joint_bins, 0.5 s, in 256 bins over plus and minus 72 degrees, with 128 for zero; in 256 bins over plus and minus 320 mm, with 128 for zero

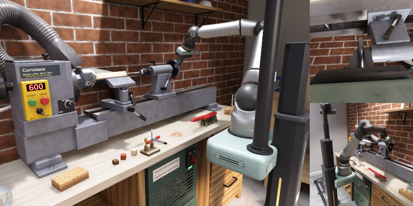R joints -91 -40 -79 105 -54 55 26, 553 -152 357, 55 -2 -84, 3 100 -1, 16. Torso joints 454. Base. Camera -320 955 451, 68 -70 -23, -72 -69 -1

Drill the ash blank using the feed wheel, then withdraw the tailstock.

128 128 128 128 128 128 128 0 128 128 128 128
